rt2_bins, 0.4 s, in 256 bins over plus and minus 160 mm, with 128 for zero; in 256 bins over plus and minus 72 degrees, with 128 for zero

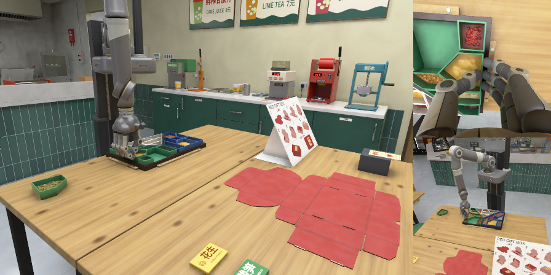R 412 -85 51, 1 1 -100, 34 -94 -1, 0, tips 0 -13 175, 30 9 178, 0 9 177, -30 8 178. Base. Camera 1491 -424 448, -79 55 -28, 56 83 2

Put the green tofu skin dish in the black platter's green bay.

0 128 128 126 128 128 128 255 128 128 128 128 128 128 128 128 128 128 128 128 128 128 128
